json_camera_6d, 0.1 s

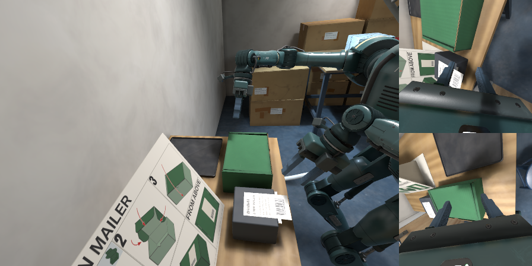R 143 -70 790, -13 98 14, 24 -11 97, 69. L 263 117 568, -45 69 56, 87 49 9, 50. Base. Camera 1334, -11 -85 -52
{"right": {"position": [0.143, -0.070, 0.790], "rotation": [-0.963, -0.157, 0.220, 0.238, -0.107, 0.965], "gripper": 0.069}, "left": {"position": [0.263, 0.117, 0.568], "rotation": [0.213, -0.527, 0.823, 0.867, 0.490, 0.090], "gripper": 0.050}, "base": [0.000, 0.000, 0.000]}

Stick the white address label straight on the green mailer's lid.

{"right": {"position": [0.143, -0.069, 0.790], "rotation": [-0.963, -0.157, 0.220, 0.238, -0.106, 0.965], "gripper": 0.069}, "left": {"position": [0.256, 0.152, 0.527], "rotation": [0.212, -0.533, 0.819, 0.831, 0.539, 0.136], "gripper": 0.049}, "base": [0.000, 0.000, 0.000]}
